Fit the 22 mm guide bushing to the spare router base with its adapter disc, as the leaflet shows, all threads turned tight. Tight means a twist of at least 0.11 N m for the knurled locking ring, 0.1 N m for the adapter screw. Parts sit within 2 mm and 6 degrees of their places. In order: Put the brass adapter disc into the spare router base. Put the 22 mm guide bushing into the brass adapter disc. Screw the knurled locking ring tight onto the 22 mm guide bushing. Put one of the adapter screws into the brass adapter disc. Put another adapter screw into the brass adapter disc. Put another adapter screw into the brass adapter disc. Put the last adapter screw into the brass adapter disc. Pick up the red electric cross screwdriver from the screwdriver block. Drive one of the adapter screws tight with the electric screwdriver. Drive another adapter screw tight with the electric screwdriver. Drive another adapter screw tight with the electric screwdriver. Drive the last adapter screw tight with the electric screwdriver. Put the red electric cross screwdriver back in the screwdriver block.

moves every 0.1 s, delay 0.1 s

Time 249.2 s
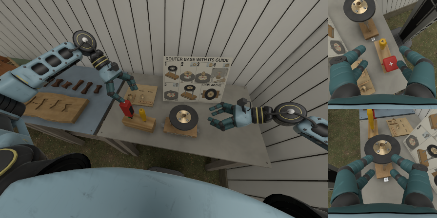C557 R552606309423557529535500593035t518474630i519526631m481525631r481475631e624558224 L453594332552578465444501417067t518541631i519459631m481459631r481541631e385564286 E510557

L449518500496486495500e501553470
L455527498497482495500e498543466
L467531496497481495500e496531466
L482529496497481496500e494519469
L493522496497482496500
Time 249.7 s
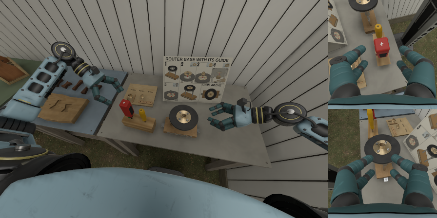C557 R552606309423557529535500594035t518474630i519526631m481525631r481475631e624558224 L438601333564572473460501408067t518541631i519459631m481459631r481541631e383579274 E510557

L499513497
L500506498499493499500
hold
hold
L500500499
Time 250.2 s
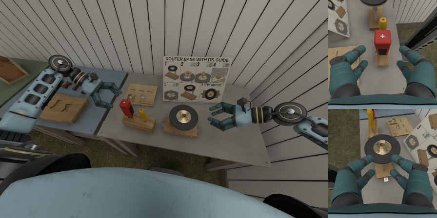C557 R552606309423557529535500593035t518474630i519526631m481525631r481475631e624558224 L437606333569569481473500404067t518541631i519459631m481459631r481541631e382580269 E510557

hold
hold
hold
L502500498
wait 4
L505506497
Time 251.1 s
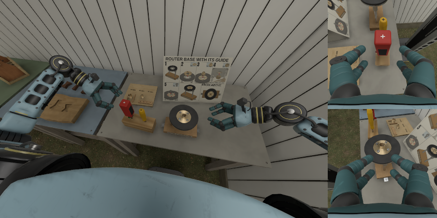C557 R552606309423557529535500593035t518474630i519526631m481525631r481475631e624558224 L437606332569570481473500404067t518541631i519459631m481459631r481541631e382580269 E510557

L511513495
L519521493
L523525492
L524524492500500501500
L523520492
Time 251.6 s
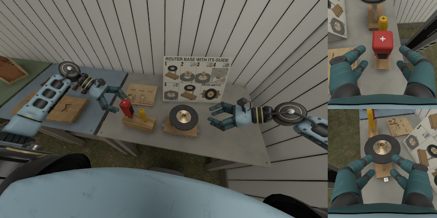C557 R552606309423557529535500593035t518474630i519526631m481525631r481475631e624558224 L444613330569570480473500404067t518541631i519459631m481459631r481541631e383584268 E510557

L518514493
L514510494
hold
hold
hold
